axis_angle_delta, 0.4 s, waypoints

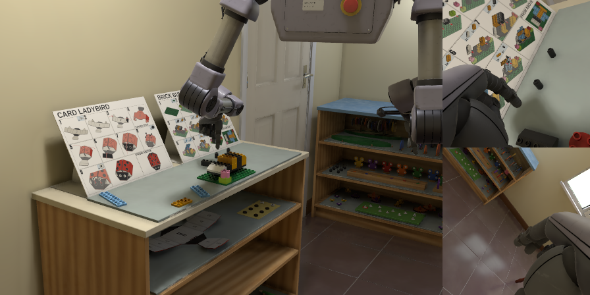R 377 -259 972, 3 -32 -95, 96 -24 11, 96, tips 15 -12 123, 26 105 124, 5 106 125, -16 106 122, -40 102 103. L 392 463 905, 0 -1 -100, -80 -59 0, 50, tips 15 -2 124, 24 -90 126, 5 -43 74, -11 -40 66, -27 -38 59. Base. Camera -1306 -174 1361, 91 33 -25, 34 -94 1

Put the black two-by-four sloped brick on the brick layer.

right position: 0.0 0.0 0.0; thumb: 0.0 0.0 0.0
left position: 0.1 1.7 -2.9; rotation: 0.02 0.01 1.00 41.5; gripper: 5.0; thumb: 0.0 -0.1 0.0; index: 0.0 0.0 0.0; middle: 0.0 0.0 -0.1; ring: 0.0 0.0 0.0; little: 0.0 0.0 0.0
